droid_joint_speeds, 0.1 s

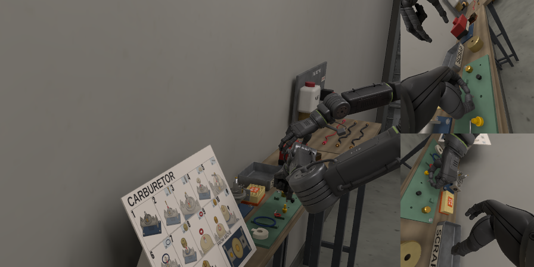R joints 61 77 -79 119 57 -30 -11, 504 -270 144, 43 -15 -89, 52 85 11, 66, tips 13 0 105, 20 79 106, 5 79 106, -9 34 55, -18 33 50. L joints 52 13 -81 90 37 -53 19, 468 -117 31, 9 0 -100, -50 86 -5, 0, tips 14 -31 90, 16 -45 92, 5 -37 59, -8 -34 52, -18 -33 48. Torso joints 857. Base. Camera 95 1419 661, 39 -88 -27, -91 -42 5

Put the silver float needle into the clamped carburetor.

[0.00, 0.01, 0.00, 0.01, 0.00, 0.00, 0.00, 0.19, 0.000, 0.000, 0.000, -0.001, 0.014, 0.001, 0.000, 0.000, 0.000, 0.000, 0.000, 0.000, 0.005, -0.001, -0.012, 0.49, 0.29, 0.04, -0.27, 1.54, 0.18, -1.54, 0.99, 0.000, 0.000, 0.000, 0.000, 0.000, 0.000, 0.000, 0.000, 0.000, 0.000, 0.000, 0.000, 0.000, 0.000, 0.000, 0.000, 0.000, 0.000, 0.00]
